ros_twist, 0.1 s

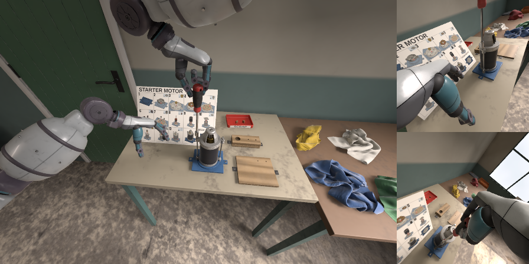R 655 58 375, 0 -7 -100, 19 -98 7, 9, tips 15 38 151, 24 79 155, 9 56 79. L 617 245 126, -18 -25 -95, -81 58 0, 111, tips 21 8 153, 34 -123 155, 9 -124 154. Base. Camera 205 9 611, 73 7 -68, 9 -100 0

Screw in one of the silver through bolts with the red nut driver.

right_twist: {linear: {x: -0.002, y: -0.002, z: 0.008}, angular: {x: 0.06, y: -0.03, z: -1.12}}
right_gripper: {position: 0.000}
right_thumb: {thumb_x: 0.000, thumb_y: 0.000, thumb_z: 0.000}
right_index: {index_x: 0.000, index_y: 0.000, index_z: 0.000}
right_middle: {middle_x: 0.000, middle_y: 0.000, middle_z: 0.000}
left_twist: {linear: {x: 0.000, y: 0.000, z: 0.000}, angular: {x: 0.00, y: 0.00, z: 0.00}}
left_gripper: {position: 0.111}
left_thumb: {thumb_x: 0.000, thumb_y: 0.000, thumb_z: 0.000}
left_index: {index_x: 0.000, index_y: 0.000, index_z: 0.000}
left_middle: {middle_x: 0.000, middle_y: 0.000, middle_z: 0.000}
cmd_vel: {linear: {x: 0.000, y: 0.000}, angular: {z: 0.00}}
